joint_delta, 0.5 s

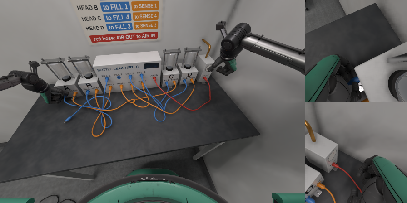R joints 86 57 -80 97 54 -91 121, 576 -318 1021, 27 24 -93, 24 -95 -17, 13, tips 17 27 106, 17 67 107, 7 43 74, -10 41 66, -21 39 60. L joints 81 73 -97 73 84 -55 113, 534 516 876, 41 -48 -78, 10 -82 56, 1, tips 15 -36 105, 19 -58 108, 6 -46 62, -10 -44 56, -22 -42 51. Torso joints 301. Base. Head 0 47. Camera 108 1 1350, 63 0 -78, 0 -100 0

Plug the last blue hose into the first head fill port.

R500501500501500500500499t500500500i500500500m500500500r500500500l500500500 L499509501514496501503499t503489494i502512493m500500499r500500500l501500500 B500500500
